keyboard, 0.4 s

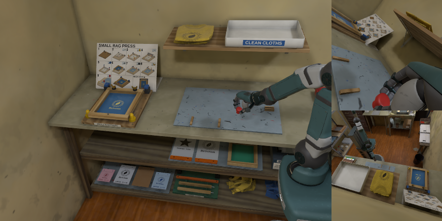R 297 863 1218, -13 95 28, -38 -31 87, 21, tips 16 28 124, 22 64 125, 3 63 126. Base. Camera 1004, -4 57 82, 100 7 0

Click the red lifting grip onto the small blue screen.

> x15 B 112 2 1.9
